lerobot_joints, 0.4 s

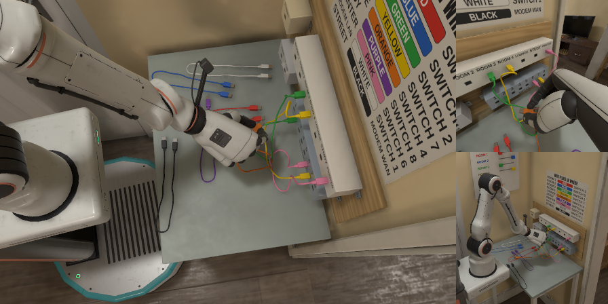R joints -9 13 143 55 -33 38, 590 29 162, 50 34 -80, 51 -86 -4, 1, tips 21 50 176, 23 81 178, 10 64 89, -14 61 80, -31 59 72. Torso joints 556. Camera 451 -270 920, 7 32 -95, 97 -24 -1
{"j1.pos": -8.6, "j2.pos": 12.9, "j3.pos": 142.7, "j4.pos": 55.2, "j5.pos": -33.1, "j6.pos": 38.1, "grip.pos": 1, "thumb_x.pos": 21.3, "thumb_y.pos": 50.5, "thumb_z.pos": 176.3, "index_x.pos": 23.0, "index_y.pos": 81.3, "index_z.pos": 177.8, "middle_x.pos": 9.6, "middle_y.pos": 64.2, "middle_z.pos": 88.7, "ring_x.pos": -14.4, "ring_y.pos": 61.0, "ring_z.pos": 79.6, "little_x.pos": -31.4, "little_y.pos": 59.3, "little_z.pos": 72.1, "t1.pos": 555.9}

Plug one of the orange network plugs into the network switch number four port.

{"j1.pos": -15.9, "j2.pos": 23.6, "j3.pos": 132.2, "j4.pos": 94.7, "j5.pos": -49.5, "j6.pos": 37.5, "grip.pos": 0, "thumb_x.pos": 23.1, "thumb_y.pos": 62.1, "thumb_z.pos": 173.1, "index_x.pos": 23.7, "index_y.pos": 71.4, "index_z.pos": 174.6, "middle_x.pos": 9.5, "middle_y.pos": 64.2, "middle_z.pos": 89.1, "ring_x.pos": -14.9, "ring_y.pos": 60.8, "ring_z.pos": 80.0, "little_x.pos": -30.9, "little_y.pos": 59.6, "little_z.pos": 72.4, "t1.pos": 555.9}
